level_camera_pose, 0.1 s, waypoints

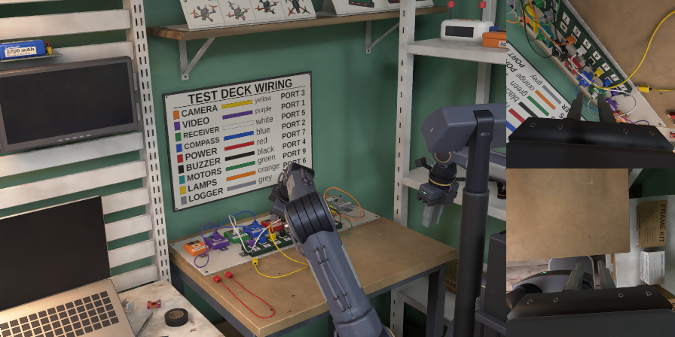R 471 691 1545, -11 98 17, 85 0 53, 27. L 35 686 1637, -28 71 64, -38 53 -76, 26. Base. Camera 821, -1 32 95, 100 5 0
R618673636489598517585500553027 L509672659472571564462553424026 B500500500

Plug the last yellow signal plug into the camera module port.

R618673636489598518584500554027 L498670644481570569539570439026
